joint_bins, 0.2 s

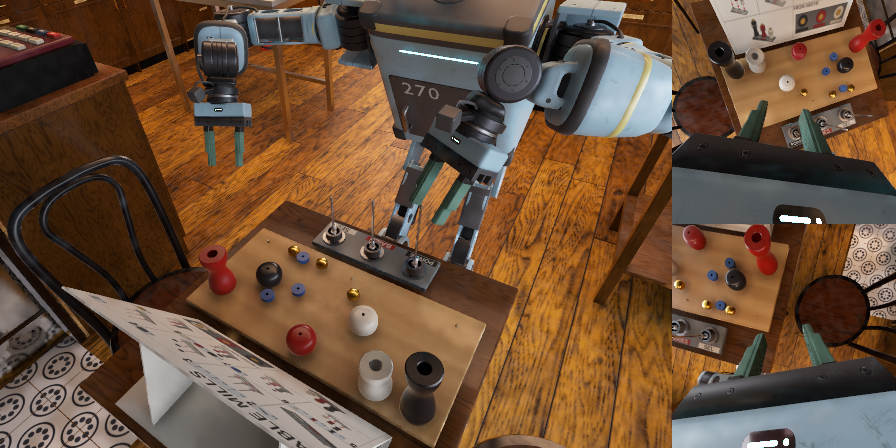R joints 103 76 -71 121 80 -68 20, 503 -334 946, 43 21 -88, 43 -90 0, 51. L joints 125 46 -82 116 -99 77 -138, 533 144 1028, 43 -25 -87, -50 -87 0, 45. Torso joints 388. Base. Camera 1007 301 1430, -61 -43 -66, -54 84 -5

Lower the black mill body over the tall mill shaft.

128 128 128 128 128 128 128 119 124 120 123 97 124 131 126 119 128 128 128 128
